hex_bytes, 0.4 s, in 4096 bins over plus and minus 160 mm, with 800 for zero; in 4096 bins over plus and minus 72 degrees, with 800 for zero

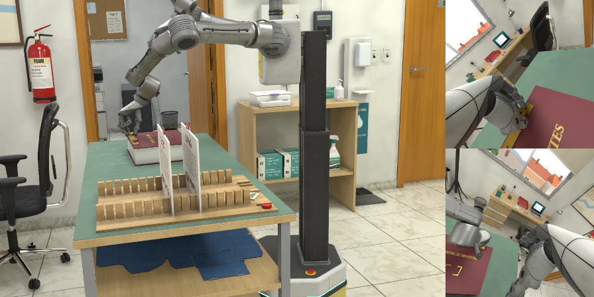R -261 50 2166, 0 100 0, -100 0 4, 104, tips 9 -10 133, 25 112 135, 7 113 135, -11 113 131. L -413 386 2040, 0 100 -1, 97 0 -24, 17, tips 16 -33 135, 26 -65 136, 6 -67 136, -11 -45 61. Base. Camera 1333, -1 23 97, 100 3 0

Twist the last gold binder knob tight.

7FC800800800800800000800800800800800800800800800800800800800800800800800800C8A7FA82E7F87FF7C77FF7FF7C27F9800800800800800800
